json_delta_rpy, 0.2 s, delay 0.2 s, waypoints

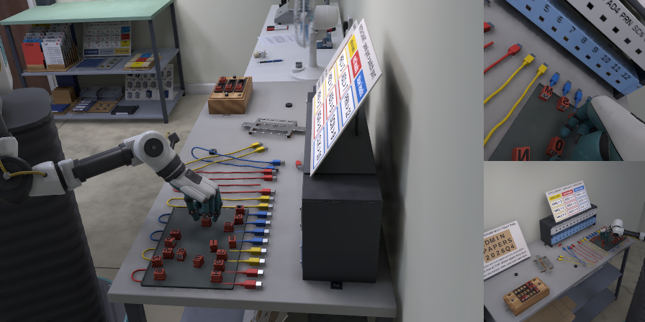R 448 -496 873, 0 0 -100, 84 -54 0, 17, tips 15 24 125, 16 69 126, 7 44 74, -10 40 66, -22 39 59. Base. Camera 198 -1474 1570, 30 82 -48, 92 -37 -7

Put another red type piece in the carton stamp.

{"arm": {"position": {"x": 0.7, "y": 1.2, "z": -5.5}, "rotation": {"roll": 0.1, "pitch": -0.1, "yaw": -0.1}, "grip": 0.16, "thumb": {"thumb_x": 0.1, "thumb_y": 3.0, "thumb_z": 0.0}, "index": {"index_x": -0.1, "index_y": -3.1, "index_z": 0.0}, "middle": {"middle_x": 0.0, "middle_y": 0.1, "middle_z": 0.2}, "ring": {"ring_x": 0.0, "ring_y": -0.1, "ring_z": 0.0}, "little": {"little_x": 0.1, "little_y": -0.4, "little_z": -0.5}}, "base": {"forward": -0.1, "left": 0.0, "turn_left": 0.0}}
